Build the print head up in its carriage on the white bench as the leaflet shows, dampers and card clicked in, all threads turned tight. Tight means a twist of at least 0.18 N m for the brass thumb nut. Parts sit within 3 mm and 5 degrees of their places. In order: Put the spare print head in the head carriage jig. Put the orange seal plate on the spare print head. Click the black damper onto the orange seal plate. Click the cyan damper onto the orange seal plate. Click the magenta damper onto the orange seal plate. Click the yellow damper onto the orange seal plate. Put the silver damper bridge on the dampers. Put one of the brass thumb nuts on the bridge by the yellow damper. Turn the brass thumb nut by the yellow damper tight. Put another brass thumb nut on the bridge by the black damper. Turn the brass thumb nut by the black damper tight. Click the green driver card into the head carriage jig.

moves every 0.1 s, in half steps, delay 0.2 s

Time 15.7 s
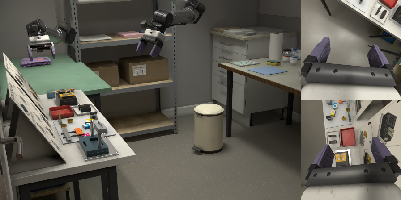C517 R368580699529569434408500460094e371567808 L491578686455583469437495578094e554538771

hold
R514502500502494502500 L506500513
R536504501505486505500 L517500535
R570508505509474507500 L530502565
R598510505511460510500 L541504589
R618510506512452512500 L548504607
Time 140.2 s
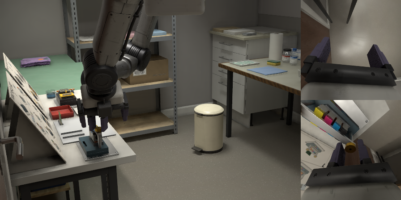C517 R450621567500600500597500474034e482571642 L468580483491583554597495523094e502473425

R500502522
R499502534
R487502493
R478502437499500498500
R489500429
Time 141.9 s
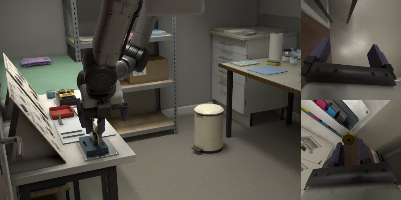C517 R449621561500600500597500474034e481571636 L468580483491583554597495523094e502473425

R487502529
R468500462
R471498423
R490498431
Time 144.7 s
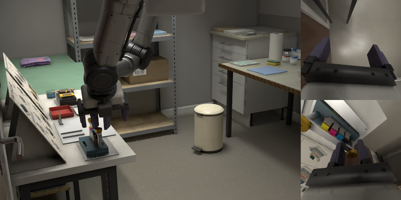C517 R451622572500600500597500474034e483571647 L469580483492583555597495523094e502473426

R515498472
R534500537
R531500576
R512502570
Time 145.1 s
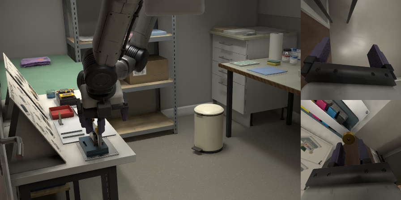C517 R449621561500600500597500474034e481571636 L468580483491583554597495523094e502473425

R488502530
R468500467
R471498423
R488498428
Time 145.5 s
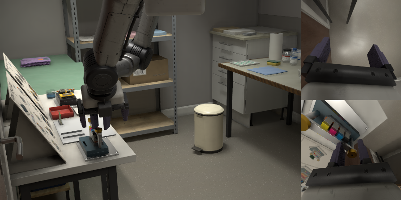C517 R451622572500600500597500474034e484571647 L469580483492583555597495523094e502473426

R513496467
R535502539
R532502578
R514504578
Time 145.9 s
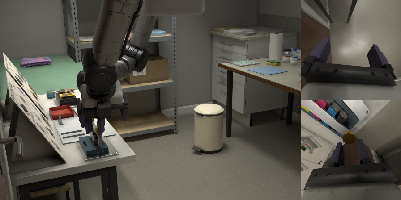C517 R449621561501600500597499474034e481571636 L468580482491583554597495523094e502473425

R492502538
R482500487
R493500459
R500500464
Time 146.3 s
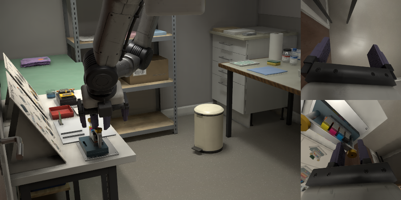C517 R451622572500600499597500474034e484571647 L469580483492583555597495523094e502473426

hold
hold
R500500500500500500467
hold
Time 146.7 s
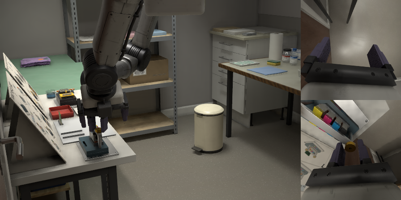C517 R450622566500600500597500474034e483571641 L468580483491583554597495523094e502473425

R500500500
hold
hold
hold
